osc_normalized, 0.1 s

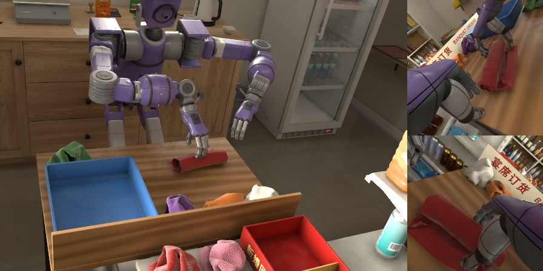R 510 74 66, 0 0 -100, 97 24 0, 75, tips 15 2 124, 21 92 126, 4 91 125, -13 92 121. L 475 258 88, 13 -13 -98, -69 70 -18, 26, tips 15 -26 124, 21 -68 125, 4 -67 125, -13 -68 122. Base. Camera 1686 -533 927, -75 40 -52, 38 91 16

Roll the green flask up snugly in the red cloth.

[-0.036, -0.009, 0.006, 0.000, 0.000, 0.000, -0.53, 0.000, 0.000, 0.000, -0.007, -0.002, -0.002, 0.000, 0.000, 0.000, 0.000, 0.000, 0.000, 0.000, 0.000, 0.000, 0.000, 0.000, 0.000, 0.45, 0.000, 0.000, 0.000, 0.000, 0.000, 0.000, 0.000, 0.000, 0.000, 0.000, 0.000, 0.000, 0.000, 0.000, 0.000]
